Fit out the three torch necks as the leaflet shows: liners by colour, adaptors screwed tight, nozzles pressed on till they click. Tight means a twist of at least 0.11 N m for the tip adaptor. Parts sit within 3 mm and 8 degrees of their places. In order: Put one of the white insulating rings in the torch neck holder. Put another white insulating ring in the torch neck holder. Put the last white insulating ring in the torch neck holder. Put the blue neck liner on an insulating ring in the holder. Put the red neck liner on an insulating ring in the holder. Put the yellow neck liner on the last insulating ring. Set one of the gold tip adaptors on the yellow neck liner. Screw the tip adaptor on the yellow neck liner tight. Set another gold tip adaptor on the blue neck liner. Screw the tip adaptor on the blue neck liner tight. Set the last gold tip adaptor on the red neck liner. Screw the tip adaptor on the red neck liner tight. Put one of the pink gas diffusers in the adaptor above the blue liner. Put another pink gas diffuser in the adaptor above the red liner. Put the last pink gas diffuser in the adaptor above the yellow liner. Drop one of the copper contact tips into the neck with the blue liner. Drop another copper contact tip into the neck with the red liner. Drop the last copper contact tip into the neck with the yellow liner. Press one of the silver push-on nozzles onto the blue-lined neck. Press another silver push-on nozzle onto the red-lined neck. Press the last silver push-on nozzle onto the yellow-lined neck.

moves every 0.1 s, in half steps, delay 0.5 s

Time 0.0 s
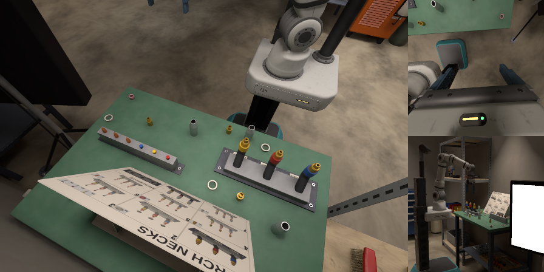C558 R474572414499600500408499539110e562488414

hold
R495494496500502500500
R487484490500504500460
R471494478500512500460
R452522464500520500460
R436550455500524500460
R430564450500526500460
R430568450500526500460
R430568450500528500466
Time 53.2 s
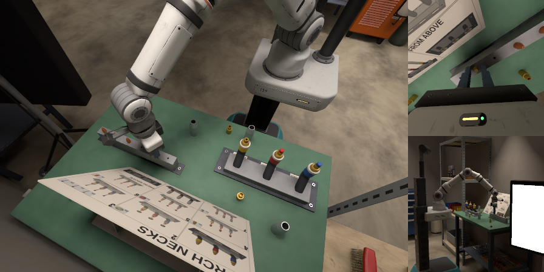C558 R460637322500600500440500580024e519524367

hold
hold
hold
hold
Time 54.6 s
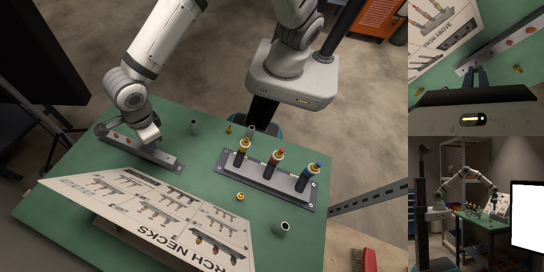C558 R461623322500600500440500580011e524517370

R606464502501482498500
R607464500501482498500
R607464500500482500500
R607464500500482500500
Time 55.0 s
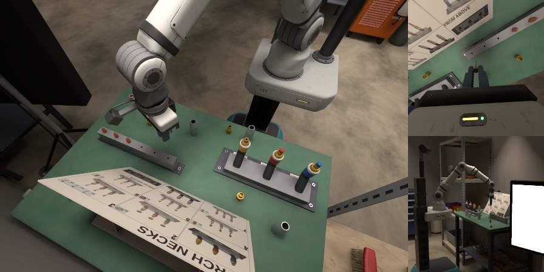C558 R478611322499600500432500573011e537506374

R606464502501482498500
R606466502501482498500
R604478500500484497500
R597492500500484497500
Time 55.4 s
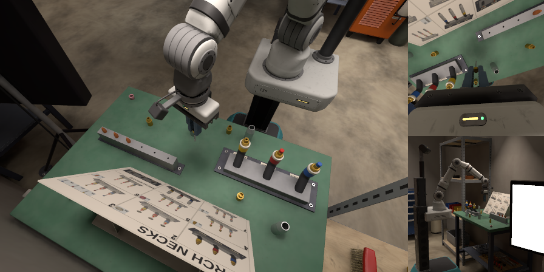C558 R500604322499600500423499564011e552497380

R567510500501488498500
R537520500
R514518501500498500500
hold
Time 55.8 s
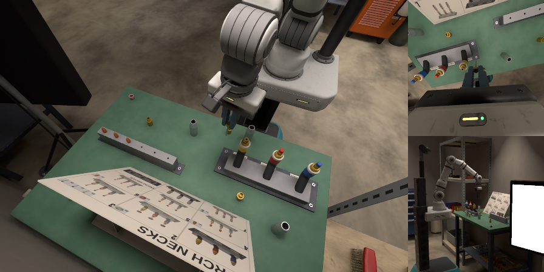C558 R522598322499600500416499554011e565491388

R500500500
hold
hold
hold
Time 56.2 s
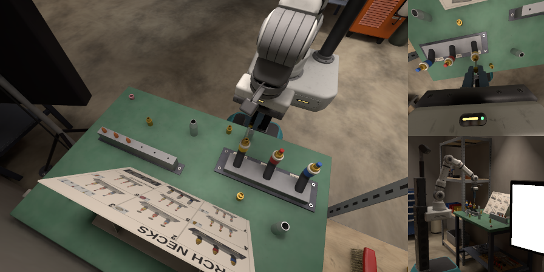C558 R531601322500600500413500549011e568490389

hold
R500502500
R501506498501500498500
R501510498
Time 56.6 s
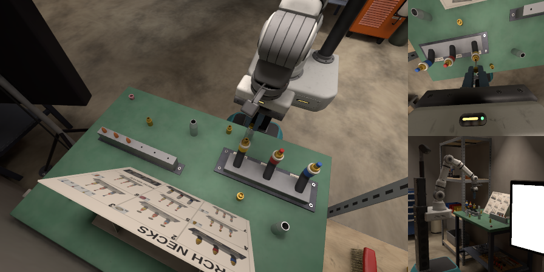C558 R531601322500600500413500549011e568490389

R498512499501500498500
R500512500
R500510500
R500510500
R500510500
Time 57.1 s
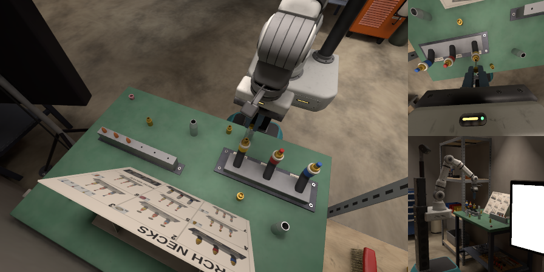C558 R531602322500600501413500549011e568491387

R500512500
R500512500
R500512500
R500510500
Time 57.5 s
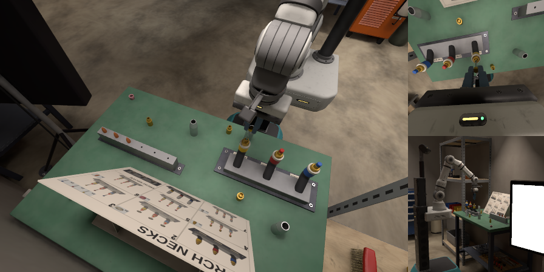C558 R531604322501600501413500549011e567491386

R500510500
R500510500
R500510500
R500512500
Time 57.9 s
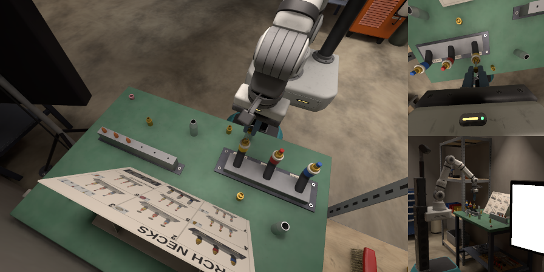C558 R531607322501600501413500549011e566492385

R500512500
R500512500
R500510500
R500510500
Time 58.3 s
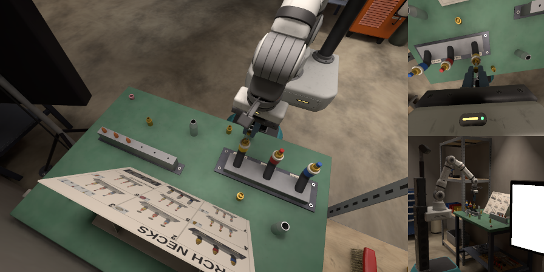C558 R531609322500600501413500549011e565492384

R500510500
R500512500
R500512500
R500512500
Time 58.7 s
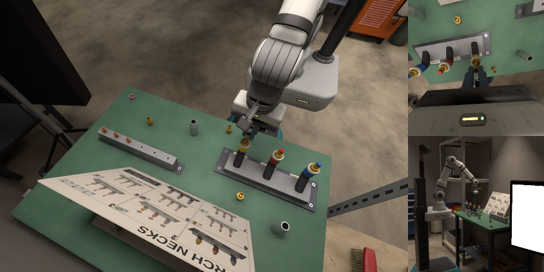C558 R531612322501600501413500549011e565493382

R500510500
R500512500
R500508500
R500504500
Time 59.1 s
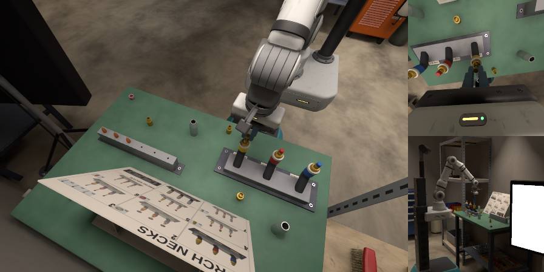C558 R531614322501600501413500549011e564493381

hold
hold
R500500500500500500513
hold
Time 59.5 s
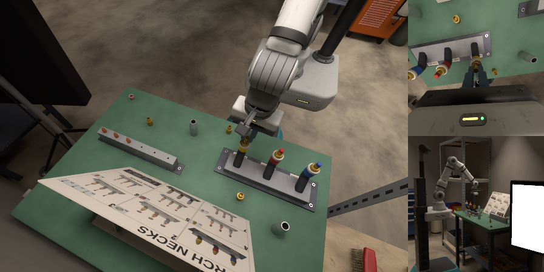C558 R531616322501600501413500549011e563494380

hold
hold
hold
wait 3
R500480500
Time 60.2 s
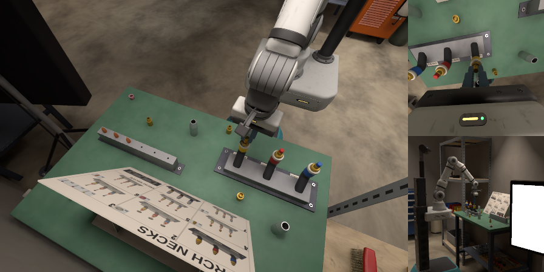C558 R531616322501600501413500549019e563494380

R498462506500502500510
R492454531500508500500
R485466561500514500500
R480500580500518500500
R480538587500520500500
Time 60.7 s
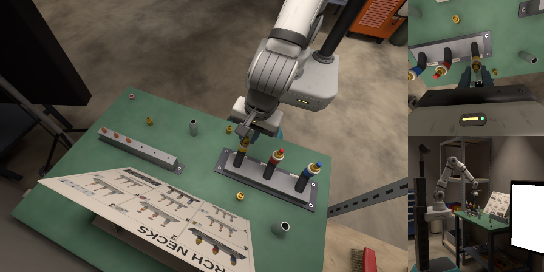C558 R531615322501600501413500549024e564494380

R481572578500518500500
R484588565500514500500
R488594556502512501500
R489588549500512503500
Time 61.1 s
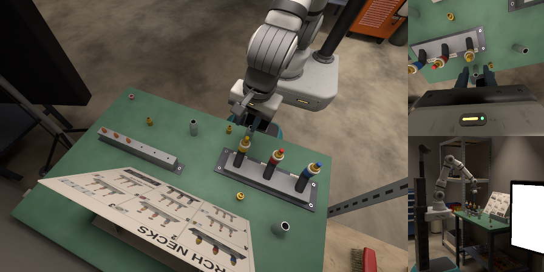C558 R529609332500600500417500556034e567490390

R492568534499508502500
R496546519
R498524506500502500500
hold
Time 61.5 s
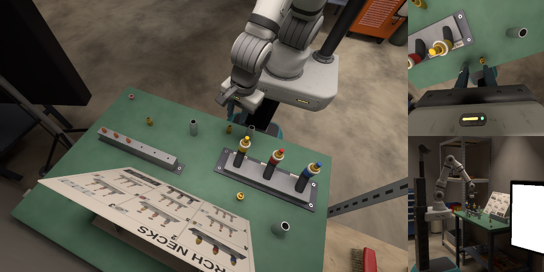C558 R526626347501600500424500565034e560492387

R500500500
hold
hold
hold
